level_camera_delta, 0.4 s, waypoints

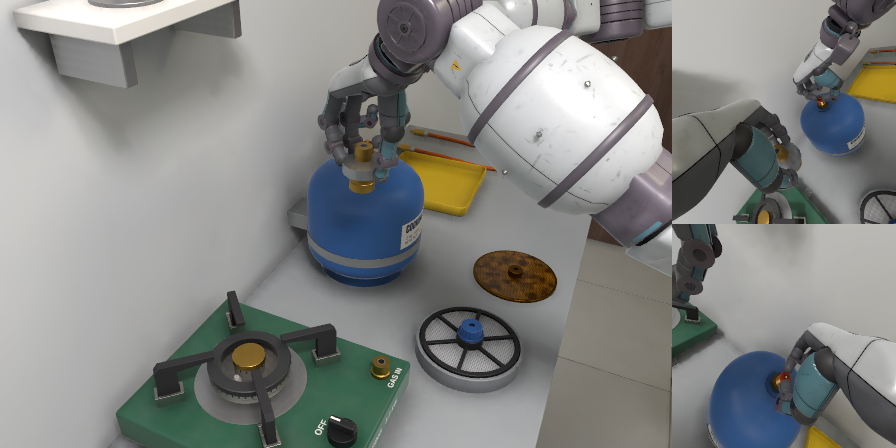R 56 460 935, -2 100 0, -96 -1 28, 5, tips 23 39 131, 27 74 134, 9 55 82. L 40 379 734, -1 100 1, 62 1 -79, 47, tips 22 -24 153, 34 -91 155, 9 -91 154. Base. Camera 700, 0 55 83, 100 -1 0

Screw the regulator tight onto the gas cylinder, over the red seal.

R500496500501500499502t500499500i500501500m500501497 L497500500500500500485t502471493i498516497m500515496 B500500500
